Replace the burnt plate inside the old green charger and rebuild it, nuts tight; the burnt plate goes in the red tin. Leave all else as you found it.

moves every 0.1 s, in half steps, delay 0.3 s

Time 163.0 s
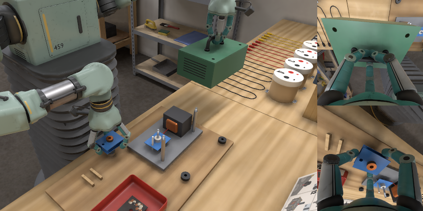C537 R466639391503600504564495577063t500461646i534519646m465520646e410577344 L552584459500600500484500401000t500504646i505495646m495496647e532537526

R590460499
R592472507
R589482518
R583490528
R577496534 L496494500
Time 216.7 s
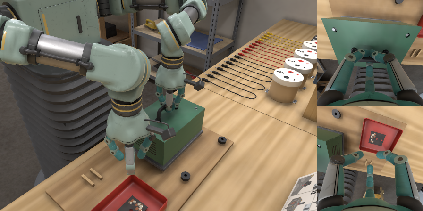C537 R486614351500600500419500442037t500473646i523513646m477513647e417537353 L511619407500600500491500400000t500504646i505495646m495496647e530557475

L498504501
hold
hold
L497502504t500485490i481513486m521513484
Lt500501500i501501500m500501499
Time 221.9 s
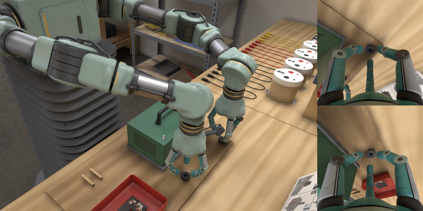C537 R523644370500600500484500401038t500473646i523513646m477513647e454566378 L558644408500600500590500543038t500527647i523487647m476486646e529578473

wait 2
R494498501
hold
R494500501 L496500502
R497518499 L497518499
R499538498 L498538496
R499544498 L498542496
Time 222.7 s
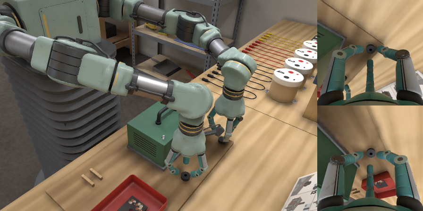C537 R522644370500600500484500401038t500473646i523513646m477513647e454566377 L558644408500600500590500543038t500527647i523487647m476486646e529578473

R497534499 L497532499
L498514501
hold
hold
Rt500503500i497499500m504498500 Lt500495500i496502500m503502500
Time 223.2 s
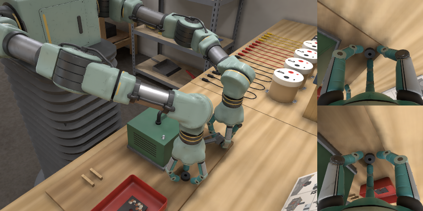C537 R523651369500600500484500401038t500473646i523513646m477513647e455572379 L558651407500600500590501543038t500527647i523487647m476486646e528582471

Rt500504500i497498500m505498500 Lt500494500m504502500
Rt500504500i497498500m505498500 Lt500494500i496503500m504502500
Rt500504501i497498501m505497500 Lt500494500i496503500m504502500
Rt500504501i497498501m505497500 Lt500494500i496503500m504502500
Rt500505500i496498500m505497500 Lt500494500i495502500m504502500
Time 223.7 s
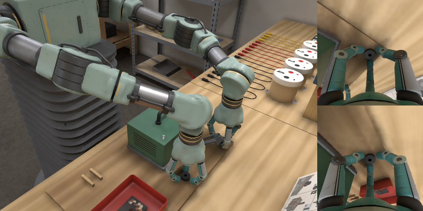C537 R523651369500600500484500401030t500476646i520512646m481512647e455572379 L558651407500600500590500543030t500522647i520488647m480488646e527583471

Rt500506500i495497500m505497500 Lt500498499i498501499m501501499
Rt500505498i494497497m505497497 Lt500493496i491505495m508505496
Rt500510495i487492493m513492492 Lt500487493i484510490m516510491
Rt500516491i480488487m520488487 Lt500484491i480512488m521512488
Rt500516491i479488487m520488487 Lt500485492
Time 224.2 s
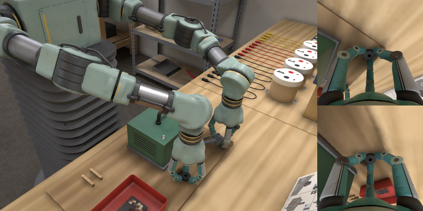C537 R523651369500600500484500401023t500481648i518510648m484509648e455572379 L558651407500600500590500543023t500517647i517490647m482489646e528583471

R495490503t500516492m520489488 L496488502
R495476503500496500500m520490488 L496474502500498500500i481510489
R494438501500484500500t500515493 L496438502502484499500
R494402501500470500500 L495402503502470499500
R494374501500460500500 L496372502499458498500
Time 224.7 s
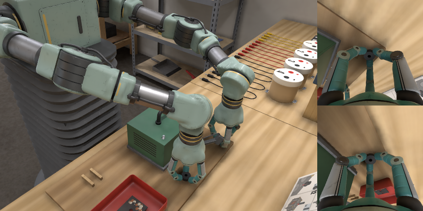C537 R523650369500600500484500401020t500482646i517510646m485508646e455571379 L558650407500600500590500543020t500516646i516492646m483489646e528582471

R493368504500456500500 L495364503499454498500t500486493i480509489m519513488
R491374505500454500500 L492372502500454500500
R489386506500454500500 L488386504501454502500
R482416509501454502500 L480416506501454502500
R476444515501454502500i480487488m521491488 L472446508500454500500
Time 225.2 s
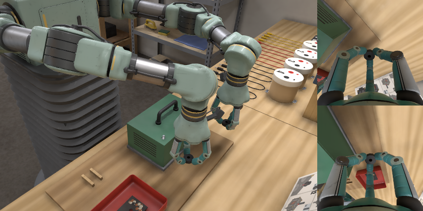C537 R523629369500600500508500400020t500482646i517510646m485508646e453559377 L558629407501600500577500564020t500516646i516491646m483490646e530571473

R471472522501454502500 L464472513500454500500
R468488524500454500500 L460488515500454500500
R464498526500456500500t500510495i486491492m515494492 L458496516500454500500
R462500527500456500500 L458500516500454500500
R462500527500456500500i485491492 L457502516500454500500
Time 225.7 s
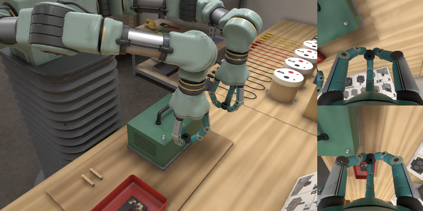C537 R519615372500600500544500410020t500482646i517510646m486509646e448546375 L553615409500600500548500588020t500516646i516491646m482490646e531562477

R465502528502454499500m514493493 L456502515500454500500e507524512
R465502528502454499500 L457502516500454500500e506528511
R465502528500454500500 L456502515501454502500
R462504527500456500500 L457502516501454502500
R466504525500458500500 L456500515501454502500
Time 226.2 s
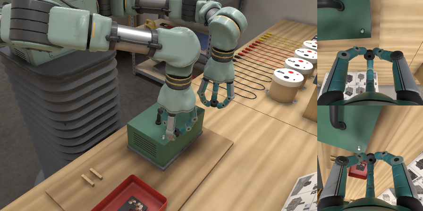C537 R512616378500600500571500430021t500482646i518510647m486509646e443542370 L544615412501600500515500599020t500516646i516491646m482490646e533566482

R475510518500470500500e494498494 L457500514500454500500
R485520510501484502500 L459504513500456500500i481508490m520512488
R495520503 L472512511500470500500
R496514502 L483520507500484500500
R498506501 L495520503
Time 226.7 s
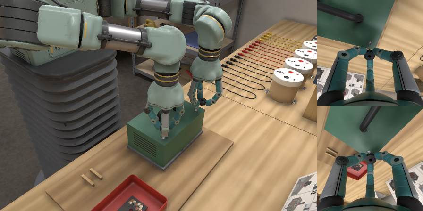C537 R506617382500600500587500451021t500482646i518510647m486509646e439540367 L536616415500600500484500599020t500516646i516491646m482490646e534569484

L498512501
L498504501
R496496500499500498500t500510496i483492492
hold
hold
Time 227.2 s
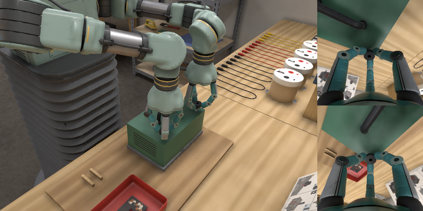C537 R506620383499600500587501451021t500482646i518510647m486509646e440542367 L534620416500600500474500597020t500516646i516491646m482490646e534573485

R498498501
hold
hold
hold
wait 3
R498498501 Lm521511488
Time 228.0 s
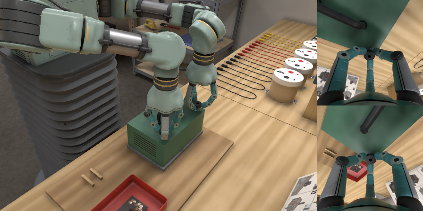C537 R506620383500600500587500451021t500482646i517510647m486509646e440541367 L534620416500600500474500597020t500516646i516491646m482490646e534573485

hold
hold
R497498499
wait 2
R496498497 L495500503
R495502498 L494502506
R495504498 L494504506
R496504500 L495504503
R497504499 L496504502
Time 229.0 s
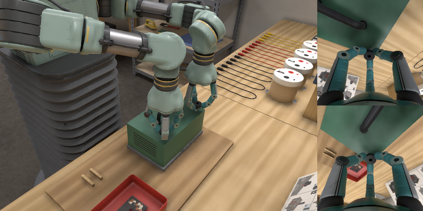C537 R506620382500600500587500451021t500482646i517510647m486509646e440542367 L533620416500600500474500597020t500516646i516491646m483489646e534574485

R497504499 L496504502
R498504501 L496504502
R496504502 L496506502t499487494i480508490m521512487
hold
hold
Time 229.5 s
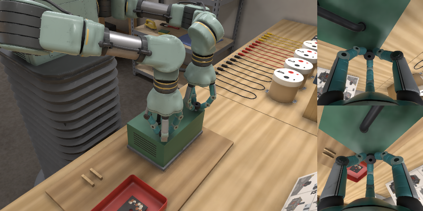C537 R506622382500600500587500452021t500482646i517510647m486509646e440542367 L533622417500600500474500597020t500516646i516491646m483489646e534575486

hold
Rt501511495i482490490m517493491
Rt501510496i483491491m515494493
R497500499500504500500 L496498500500502500500
R497498499500518500500 L496498500500518500500
R498500501500540500500 L496498500500540500500
R498500501500576500500t501512495i481491490m516493491 L497498499500578500500
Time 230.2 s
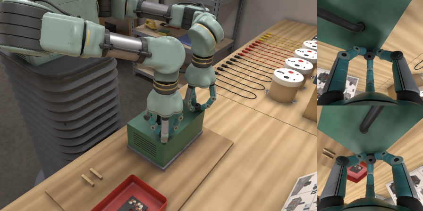C537 R506622382500600500587500451021t500482646i517510646m486509646e440543366 L533623417500600500474500597020t500516646i515490646m482489646e534575486

R498500501500610500500t501510495i483492491m514494492 L497498499500610500500
R498500501500632500500t501512495i481491490m516493491 L497498499500632500500t499487493i483509490m523510487
R499500503500640500500t501514494i479490489m518492490 L496498497500640500500
R501498502500640500500t501515493i478489487m520491488 L496498497500642500500
R500498500499640498500t501515493 L496498497500642500500t499486493i484509491m524508487
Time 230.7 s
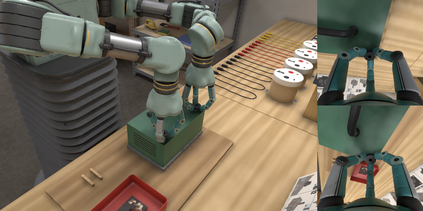C537 R506622382500600500564500423021t500481646i517509646m486509646e440543366 L533623417500600500511500599020t500516646i514490646m481491646e535573486

R500498500499640498500t501515493 L496498497500642500500t499485493
R500498500499642498500t501515493 L495498498500642500500
R500498500500642500500 L494498497501642502500
R499498498500642500500 L494496497503644501500
R499498498500640500500 L492498498501644502500
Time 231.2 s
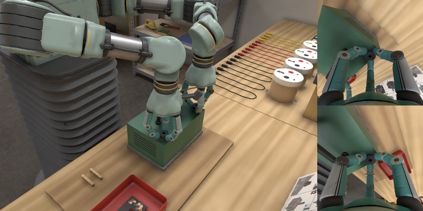C537 R506623383500600500457500410020t500482646i516510646m485509646e440543367 L534623416500600500595500532020t500517646i515492645m482491645e535565487

R498498496499642498500e507500505 L493496499500644500500t499485493
R496498497499642498500 L493498499500642500500t499485493m522510488
R496498497497642499500 L494498501500642500500
R496498497500640500500 L494498501501642502500
R496498497500642500500 L494498501501642502500
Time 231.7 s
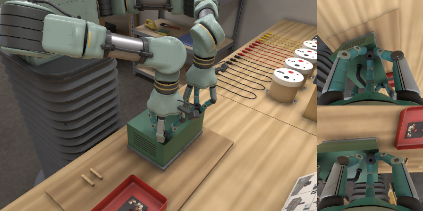C537 R507623383500600501400500492020t500482646i516510646m485509646e440543367 L534623416500600500575500434020t500517646i516493646m483490645e534559486

R496498497500642500500 L495498503500642500500
R495498498500642500500 L495498503500642500500
R495498498500642500500 L495498503500642500500t499485493i481506490
R495498498500642500500 L497498504500642500500
R496498500500642500500i480488488m522491488 L497498504500642500500
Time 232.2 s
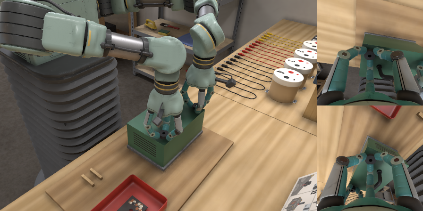C537 R507623383500600500435500576020t500482646i516510646m485509646e440543367 L534623415500600500491500400020t500517646i516492646m484490645e534555486

R496498500501640502500 L497498504502642499500
R494498501501640502500 L499498503502642499500e496496493
R494498501501642502500 L499498503502642499500
R495498503500642500500 L499498503500642500500t499486493i480507490m520511488
R495498503500634500500 L501498502500634500500
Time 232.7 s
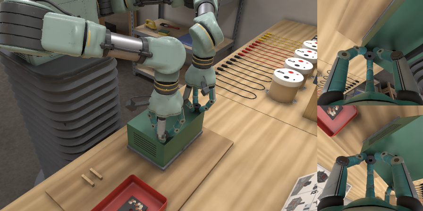C537 R507623382500600500542500591020t500482646i517510646m486509646e440543367 L533623416500600500405500468020t500517646i516492646m484490645e533551485

R497498504500594500500 L501498502500594500500
R497498504500550500500 L500498500500550500500
hold
hold
hold
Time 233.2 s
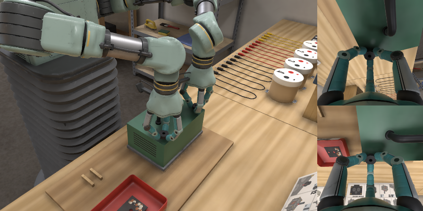C537 R506623382500600500597500526020t500482646i517510646m486509646e440543367 L533623416500600500415500552020t500517646i516491646m483490645e532550485

R497498504500502500500t500511495i484491491m516493491 Lt499489495i485505493m516508491
R497498504500496500500t500504499i494497498m506498498 L500498500499496498500t500496499i495502498m506503498
R497498504500466500500t500499500i501500500m499500500 L500496500499468498500t500501500i501500500m499500500
R497498504500426500500t500498500i502501500m498501500 L500498500500432500500t500502500i502499500m499499500
R497500504500390500500t500497500i503501500m498502500 L500498500500396500500t500503500i502498500m498498500
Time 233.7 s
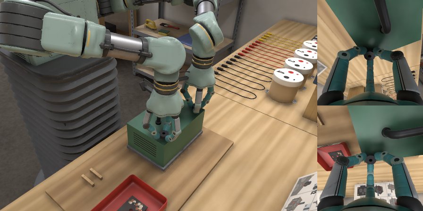C537 R506623382500600500598500518021t500482646i517510646m485510646e440543367 L533623416500600500418500558021t500517646i516491646m482490646e532550485

R496498502500370500500t500496500i504502500m498503500 L498498501500378500500t500504500i503497500m497498500
R498498501500362500500t500494500i505503500m494504500 L498496501499370498500t500508499i505495500m494497500
R497496499500360500500i503502500m495503500 L496496502500368500500i504497500m496498500
R498496501500360500500t500497500 L496496502500366500500t500504500m498499500
R496496502500358500500m498500500 L496496502500366500500m500500501
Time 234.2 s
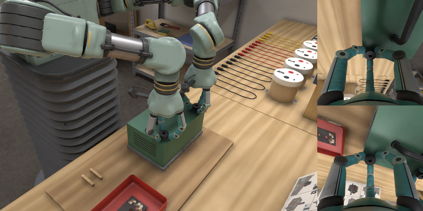C537 R507623382500600500560500580032t500476647i522513646m481512647e440543367 L534623416500600500400500492032t500523647i521489646m479487646e533551485

R496496502500358500500t500499500 L498496501500366500500
R496498500500358500500 L498496501501368497500
R497498499500360500500 L498496501500368500500
R497498499500360500500 L496498502500368500500
R498496501500360500500 L496498502500366500500e504528498
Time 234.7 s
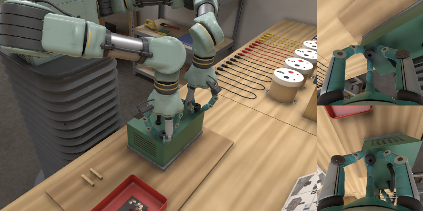C537 R507623383500600500471500596038t500473647i523514646m477513647e440543367 L534623416500600500443500418038t500527647i523487646m477486647e533553486

R496496502500358500500 L498498501502366499500
R496496502500358500500 L497496499502366499500
R496498500500358500500 L497496499499368498500
R497498499501360497500 L496496500499368498500
R497498499502360499500 L496498502499368498500
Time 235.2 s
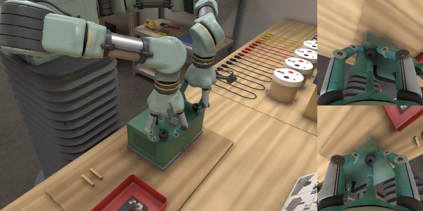C537 R507623383499600500401499513038t500473647i523514646m476513647e440543367 L534623416500600500546501411038t500527647i523487646m477486647e534558486

R498496501500360500500 L496498502500366500500
R496496502500360500500 L496498502500366500500
R496496502499358498500 L497496499500366500500
R496498502500358500500 L497496499500368500500
R497498499500358500500 L496498500500368500500
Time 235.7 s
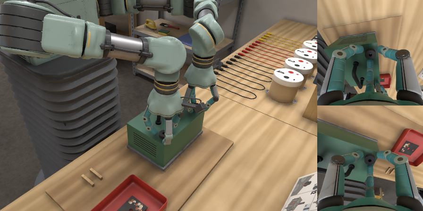C537 R507622382500600500439500421038t500473647i523514646m476513647e440543367 L534623416500600500599500490038t500527647i523487646m477486647e535563487

R497498499500360500500 L498496501500368500500
R497496499500360500500 L498498501500368500500
R496496502500360500500t500504500i497498500m504498500 L498496501500366500500t500496500i497502500m504503500e497536490
R496496502500358500500t500505500i496497500m505498500 L496498500502366499500t500495500i496502500m505503500
R496498502500366500500t500505500m505497500 L496496500502374499500t500495500m505503500
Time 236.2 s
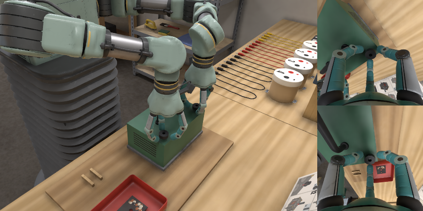C537 R507622382500600500537500407038t500473647i523514646m476513647e440543366 L534622416500600500564500577038t500527647i523487646m477486647e535568486

R497498499500404500500t500505500i496498500m505497500 L497498499500410500500t500495500i496502500m505503499
R497498499500454500500t500505500i496498500m505497500 L498498501499456498500t500495500i496502500m505503499
R497496499500518500500t500505500i496498500m505497500 L498498501499520498500t500500499m501501500
R498498501500570500500t500500499i498499500m501500500 L496496502500570500500t500501500i496502501
R498498501500608500500t500507497i493496497m509495496 L496496502500610500500t500498499i500501500m502501499
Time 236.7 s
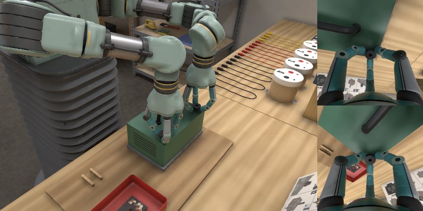C537 R507622382500600500593500463026t500479647i519511647m482510647e440543366 L534622416500600500493500600026t500521647i518489646m482489647e534573485

R498498501500628500500t500513494i485492492m516490491 L496498502501628502500t500491497i493505496m510505495
R496498502500638500500t500518492i480489488m521487487 L498498501500638500500t500486494i485509491m518509491
R498496501499640498500m520487487e503500505 L498496501500640500500t500483493i481512488m521512488
R498496501499642498500m519488488 L498496501500640500500t500484492
R498496501499640498500t500516492 L498496501500640500500
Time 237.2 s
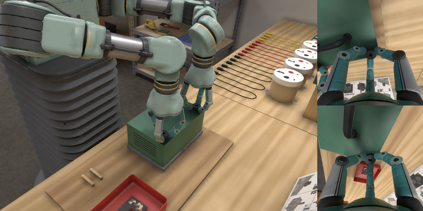C537 R506622382499600500547500412021t500481647i517509646m485509647e440544366 L533622416500600500559500580022t500519646i515490646m483491646e535569486

R498496501500642500500 L498496501500640500500
R500496500500642500500 L497496499500642500500
R500496500500642500500 L497496499500642500500
R500496500499642498500 L497496499500642500500
R499496498499640498500 L497496499500640500500
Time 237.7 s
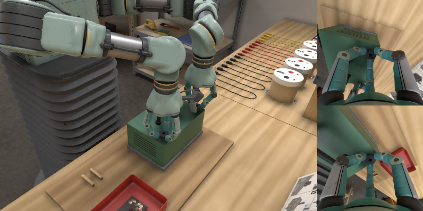C537 R506623383499600500447500415021t500482646i516510646m484508647e440543367 L534623416500600500599500490020t500519646i515490646m484491646e535563486

R499496498499640498500 L497496499500640500500
R499496498500640500500 L497496499500642500500
R497496499500642500500 L496496500500642500500
R496496497500642500500 L496496500500642500500
R496496497500642500500e505500504 L496496500500640500500
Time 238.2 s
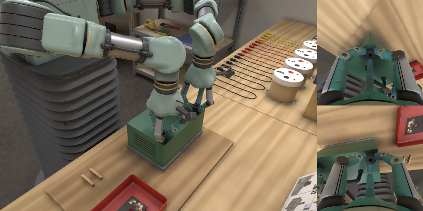C537 R507623383500600500400500492021t500482646i516510646m484509647e440543367 L534623416500600500551500414020t500519646i515490646m485490646e534558486

R496496497500642500500 L496496500501640502500
R496496497500642500500 L496496500500640500500
R495496498500642500500 L496496500500642500500
R496496500500642500500 L496496500500642500500i483513489m518513489
R496496500498642501500 L496496500500642500500
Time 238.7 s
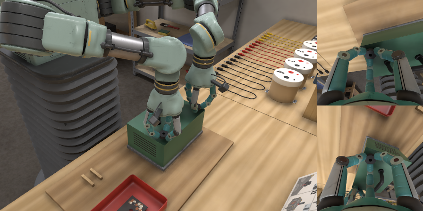C537 R507623383500600501452499588021t500482646i516510646m485509647e440543367 L534623416500600500442500418020t500518646i515490646m485490646e533553486

R496496500498640501500 L496496500500640500500
R496496500500640500500 L494496501500640500500
R496496500500640500500 L494496501500640500500
R496496500500642500500 L496496502502642499500
R496496500500634500500 L496496502500634500500
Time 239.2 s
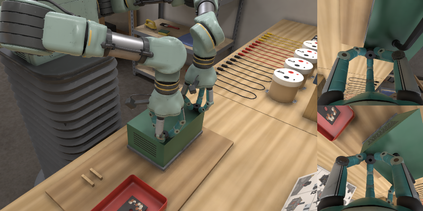C537 R507623382500600500551500586021t500482646i516510646m485509647e440543367 L534623416500600500400500509021t500518646i515490646m484491646e532550485

R496496502500596500500 L496496502500596500500
L496496502500550500500
R496496502500516500500t500513494i484490491m516490490
Rt500511495i487491492m513491492 Lt500489495i489509493m512510493
Lt500487494i487511492m515511491
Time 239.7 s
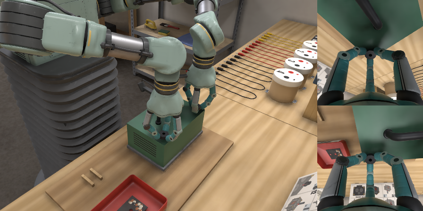C537 R507623382500600500598500520021t500482646i516510646m485509646e440543367 L534623416500600500439500580021t500519646i515490646m484491646e532548485

Rt500508497i490493495m510493495 Lt500490496i489509494m512509494
R496496502500502500500t500503499i496498499m504498499 L496496502500502500500t500496498i496503498m504503498
R496496502500498500500t500499500i500501500m499500500 L496496502500498500500t500501500i501500500m499500500
R496496502500466500500t500498500i501501500m498501500 L496496502500466500500t500502500i502499500m498499500
R496498502499428498500t500497499i503501499m498501499 L496496502500428500500t500503500i503499500m498499500
R496498502499392498500t500496499i504502499m497502499 L496498502500392500500t500504500i503498500m497499500
R496498502500372500500t500495500i506503500m494504499 L498498501499372498500t500505500i505497500m495498499e504522500
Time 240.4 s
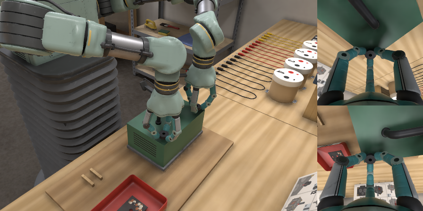C537 R507623382500600500598500520024t500480647i518510647m483510647e440543367 L534623416500600500440500580024t500520646i516489646m482490647e532548485

R497498499500364500500t500496500i503502500m495503500 L498498501499364498500i505498500
R498498501500360500500i502501501 L498498501500360500500t500503500m497498500
R498498501500360500500 L498498501500360500500
R496496502500358500500 L498496501500358500500
R496496500500360500500 L496496502500358500500
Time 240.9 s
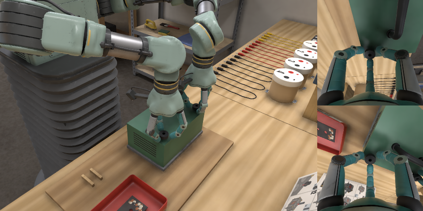C537 R507623382500600500552500585036t500474646i523513646m477513646e440543367 L534623416500600500401500510036t500526646i522487646m477487646e533551485

R496496500500358500500 L496498502500360500500
R497498499500360500500 L496498502499360498500
R498498501500358500500 L498498501501360497500
R498498501500360500500 L498498501501358497500
R496498502500358500500 L497498499500358500500
